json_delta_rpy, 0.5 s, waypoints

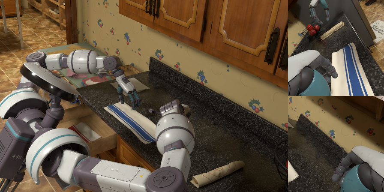R 690 -234 1079, 29 13 -95, 87 39 31, 27, tips 21 34 153, 29 82 154, 6 81 155. L 683 183 997, 13 -5 -99, -20 98 -8, 76, tips 21 -10 153, 30 -106 155, 5 -106 154. Base. Camera -306 -1171 1957, 55 68 -47, 79 -60 6

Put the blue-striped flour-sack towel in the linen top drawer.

{"right": {"position": {"x": 0.2, "y": -0.1, "z": -0.2}, "rotation": {"roll": 0.1, "pitch": 0.0, "yaw": 0.0}, "thumb": {"thumb_x": 0.0, "thumb_y": 0.1, "thumb_z": 0.0}, "index": {"index_x": 0.0, "index_y": -0.1, "index_z": 0.0}, "middle": {"middle_x": 0.1, "middle_y": 0.7, "middle_z": 0.1}}, "left": {"position": {"x": 5.7, "y": -44.3, "z": -34.9}, "rotation": {"roll": 4.2, "pitch": 0.4, "yaw": -10.4}, "thumb": {"thumb_x": 0.1, "thumb_y": 0.7, "thumb_z": 0.0}, "index": {"index_x": -0.1, "index_y": -0.4, "index_z": 0.0}, "middle": {"middle_x": 0.0, "middle_y": -0.4, "middle_z": 0.0}}}
